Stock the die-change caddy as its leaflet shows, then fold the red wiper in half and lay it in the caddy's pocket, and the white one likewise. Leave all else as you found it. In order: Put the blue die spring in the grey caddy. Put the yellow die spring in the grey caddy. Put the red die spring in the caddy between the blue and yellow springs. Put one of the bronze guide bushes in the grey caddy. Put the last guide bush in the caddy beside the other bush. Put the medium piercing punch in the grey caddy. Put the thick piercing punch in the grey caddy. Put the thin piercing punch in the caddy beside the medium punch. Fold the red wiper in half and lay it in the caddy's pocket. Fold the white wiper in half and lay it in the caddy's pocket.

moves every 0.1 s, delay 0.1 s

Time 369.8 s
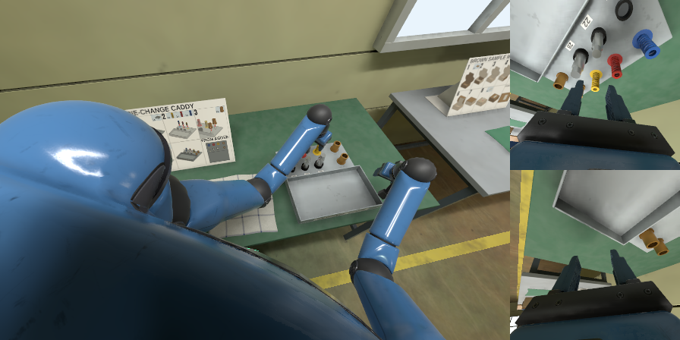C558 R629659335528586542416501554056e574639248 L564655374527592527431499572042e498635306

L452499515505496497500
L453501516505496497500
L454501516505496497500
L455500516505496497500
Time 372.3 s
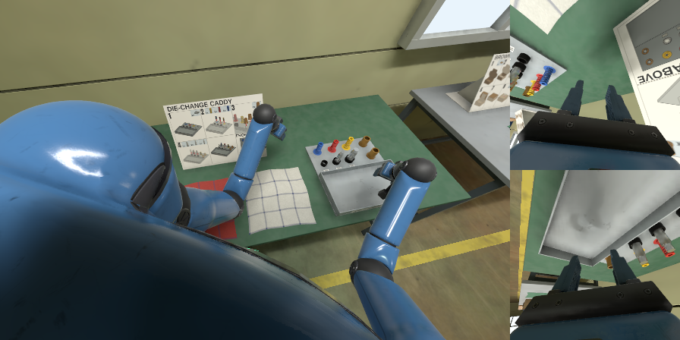C558 R629659335528586542416501554056e575639248 L526653388532585543423497563042e477645301

B472530499
B476525499
B481519499
B487513500
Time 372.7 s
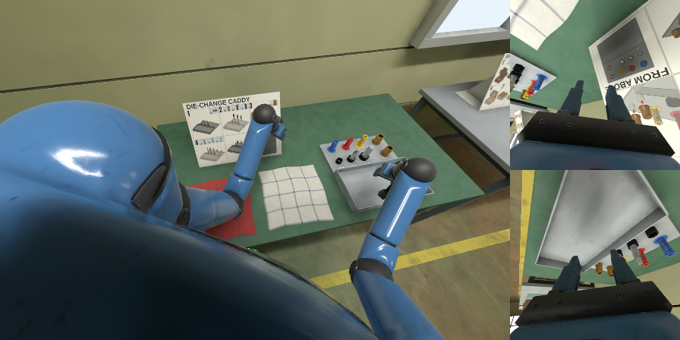C558 R629659335528586542416501554056e575639248 L526653388532585543423497563042e478645301

B493507500
hold
hold
hold
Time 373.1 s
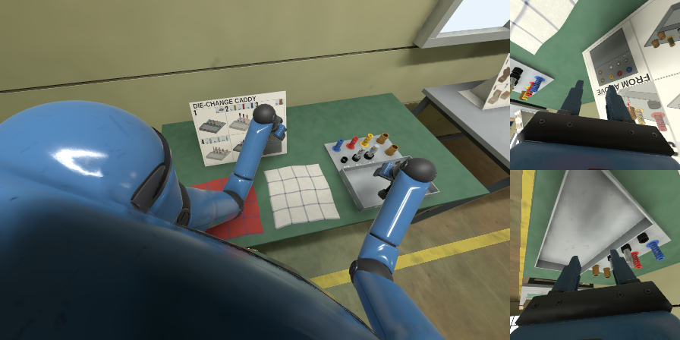C558 R629659335528586542416501554056e575640248 L526653388532585543423497563042e478645301

hold
hold
hold
hold
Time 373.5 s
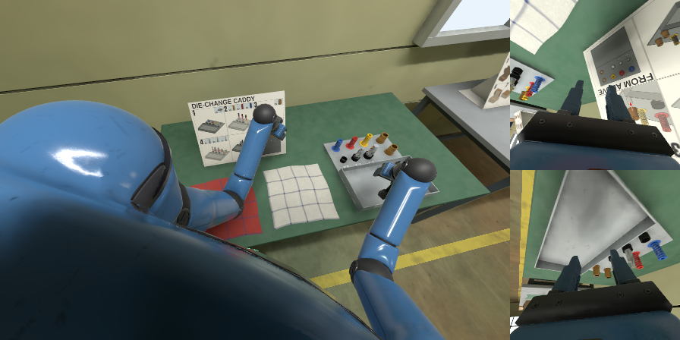C558 R629659335528586542416501554056e574639248 L526654387532585543423497563042e477645301

hold
hold
L492487503501500499500
L483473505501500498500
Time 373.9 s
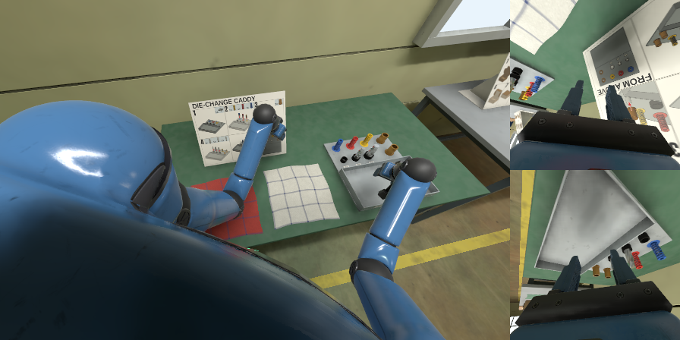C558 R629659335528586542416501554056e574639248 L526654387532585543423497563042e477645301

L476462508502500498500
L473457510502499497500
L469456514502499498500
L467460517503500499500
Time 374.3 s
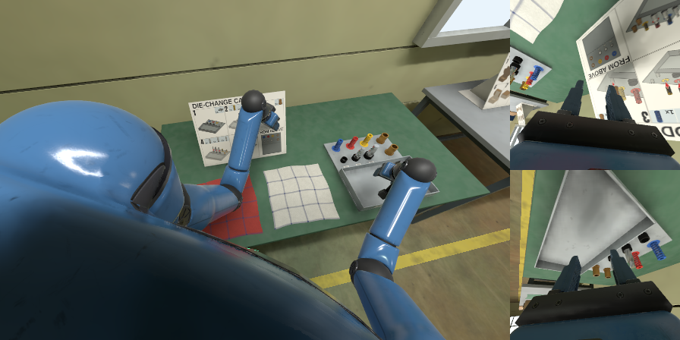C558 R629659335528586542416501554056e575639248 L517638391534582545422498563042e476642308

L464465521503500500500
L461469524502500500500
L459473527502500501500
L458478529502500501500
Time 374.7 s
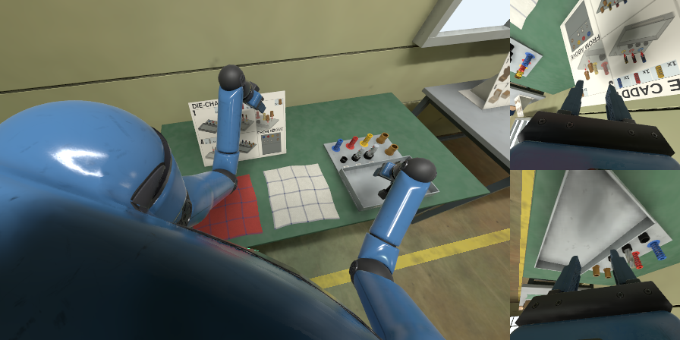C558 R629659335528586542416501554056e574639248 L501623400535580548422497563042e470635320

L458483531502500501500
L457486531502500502500
L456491531
L455495531
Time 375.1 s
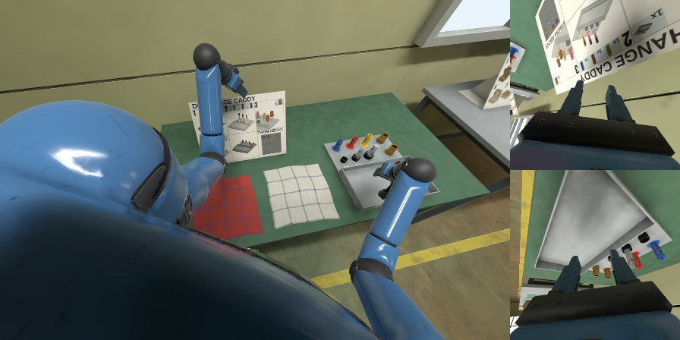C558 R629659335528586542416501554056e575639248 L482615413534580550423493563042e462627330

L454500531501499500500
L454505530
L454511528501499500500
L455516526501498499500
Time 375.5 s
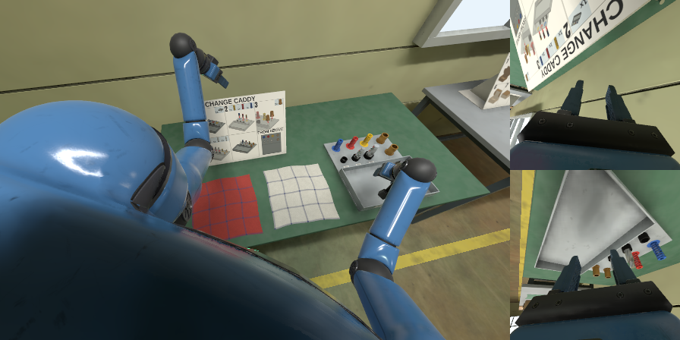C558 R629659335528586542416501554056e575639248 L463615427533580551422493563042e451619337

L457523523
L460529519500498499500
L464536515500497498500
L468542512500497497500
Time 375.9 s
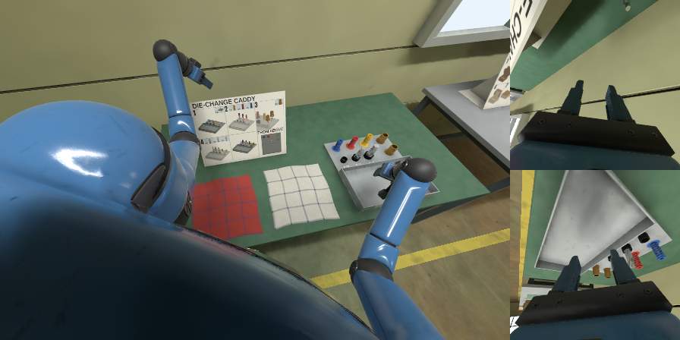C558 R629659335528586542416501554056e575639248 L444624438534579551421494561042e442615339

L475548507500497497500
L482551503500497498500
L488551499500497498500
L492547497500497498500
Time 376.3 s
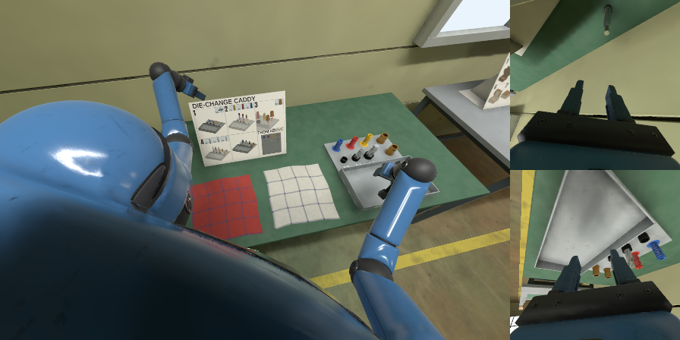C558 R629659335528586542416501554056e575639248 L432644441535578552418498558042e437615337

L495537497
L497526498500499499500
L499513499
hold
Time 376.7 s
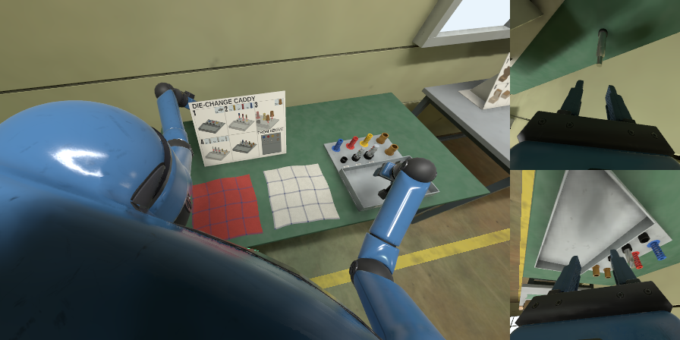C558 R629659335528586542416501554056e575639248 L429661440536577553417500555042e436618334

hold
hold
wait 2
L501500501
hold
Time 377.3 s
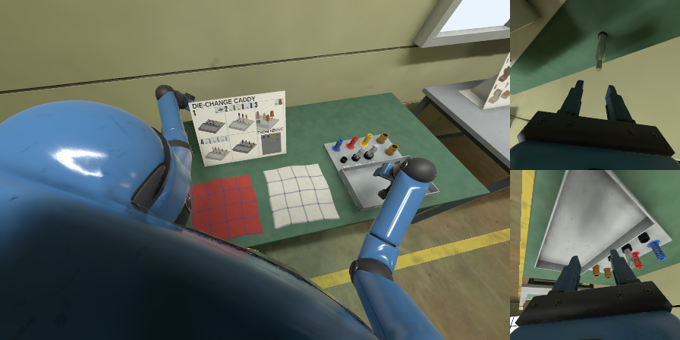C558 R629659335528586542416501554056e575639248 L429662440536577553417500555042e436618334

hold
hold
L499512499
L499525499
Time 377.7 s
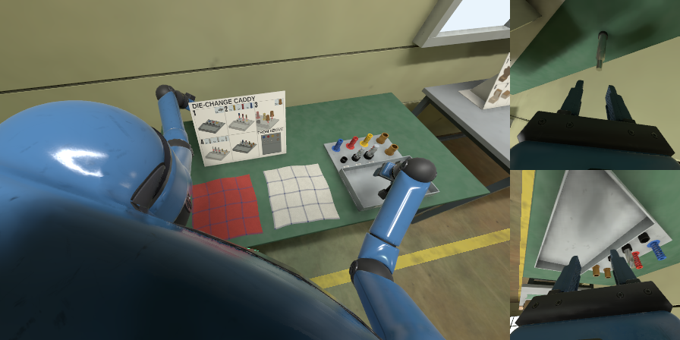C558 R629659335528586542416501554056e575639248 L429662441536577553417500555042e436618334

L500532499
L500533500
L500528500
L500520499
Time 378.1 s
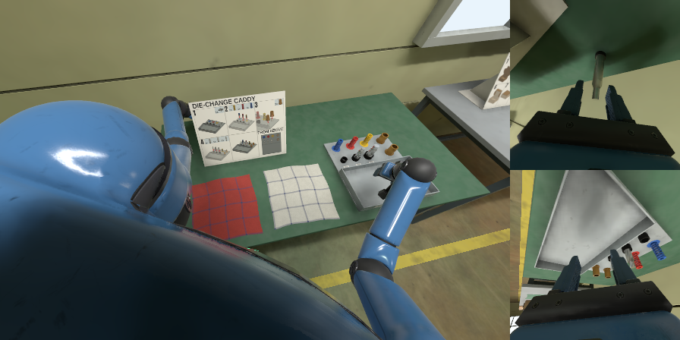C558 R629659335528586542416501554056e575639247 L429676441536577553417501555042e436617335

L500510499
hold
hold
L500500500501500500460
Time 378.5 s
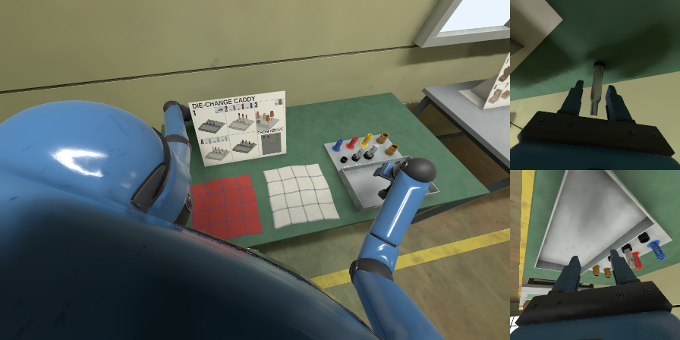C558 R629659335528586542416501554056e575639248 L429680440536577553417500555042e435615336

L500500500500500500460
L499499500500500500460
L500499500
hold
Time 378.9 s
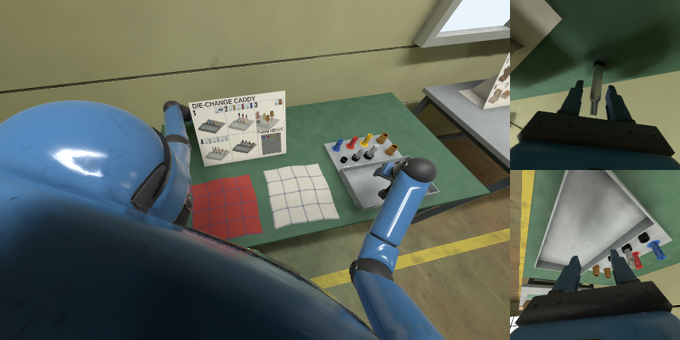C558 R629659335528586542416501554056e575639248 L429680441536576554417500555042e435615336

hold
hold
L500499500500500500466
hold
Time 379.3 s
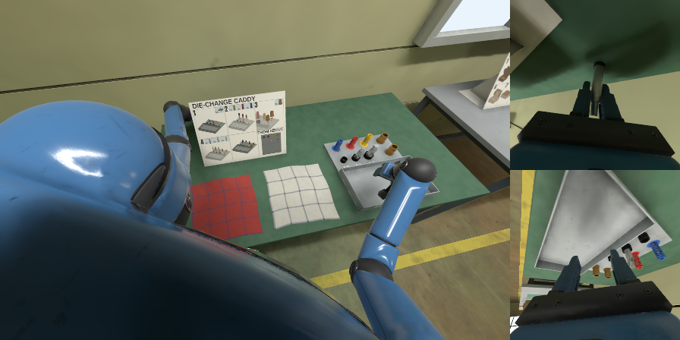C558 R629659335528586542416501554056e575639248 L429680441536576554417500555016e435615336

hold
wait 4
L500485500
L500470501
L502459506501501502500
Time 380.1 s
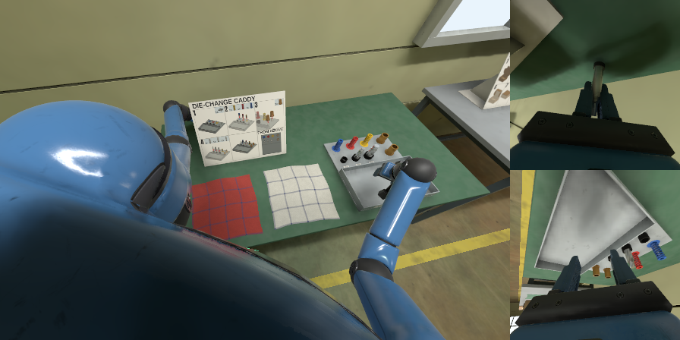C558 R629659335528586542416501554056e575639247 L429678440536576554417500555015e435616335

L505452512503502502500
L508446518505502503500
L512443522505502504500
L520443522505503504500
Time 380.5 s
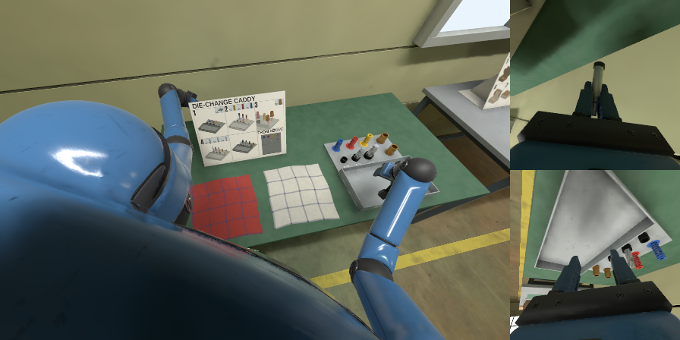C558 R629659335528586542416501554056e575639248 L431658446534575556418495557015e437615337

L527445520505504503500
L535451517504503502500
L541456514504503502500
L548462511503504501500
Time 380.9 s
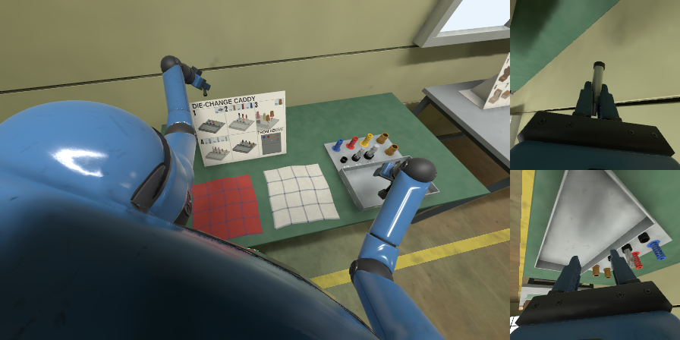C558 R629659335528586542416501554056e575639247 L443635454533573560421487560015e442608343

L553467508502504501500
L558473505502503500500
L561480502502503500500
L562484499501504500500
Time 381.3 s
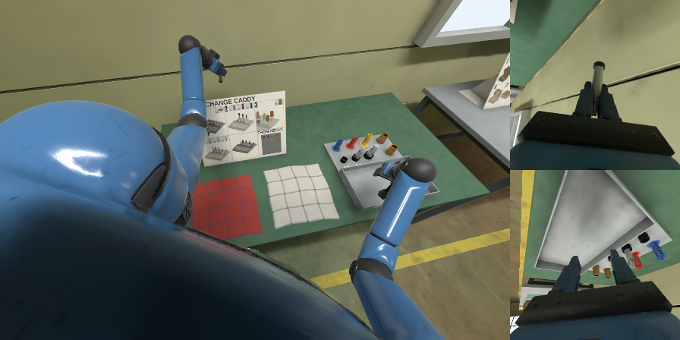C558 R629659335528586542416501554056e575639247 L466620458535571561424484563015e453604347

L563488496501504499500
L563493492501504498500
L563497490500504498500
L563499488499504499500
